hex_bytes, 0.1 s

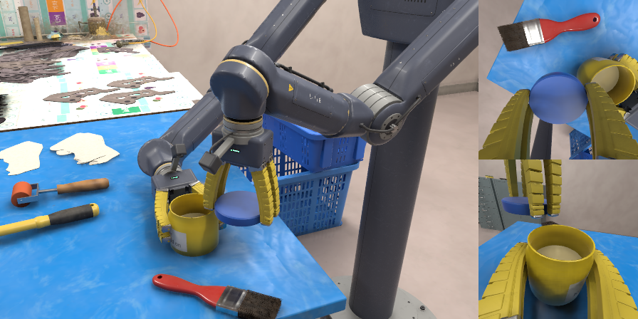R -83 483 700, 41 17 -89, -91 0 -42, 90. L 5 421 663, -1 100 0, -90 -1 43, 87. Camera 523, 0 44 90, 100 0 0

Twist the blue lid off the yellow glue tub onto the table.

8008008008008008004507DD75589D7FE8039F34D0
